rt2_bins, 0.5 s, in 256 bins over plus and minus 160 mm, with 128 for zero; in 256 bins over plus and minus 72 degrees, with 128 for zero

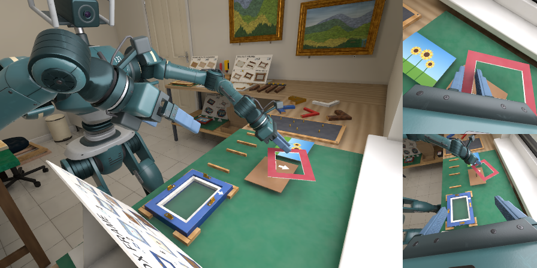R 548 -105 342, 3 74 -67, 100 2 8, 110. L 649 322 111, 65 28 -71, 40 -92 0, 25. Base. Camera 853 -366 496, -60 68 -42, 78 62 -9

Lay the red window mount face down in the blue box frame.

0 134 165 115 114 98 121 83 131 107 156 118 135 121 202 128 128 128
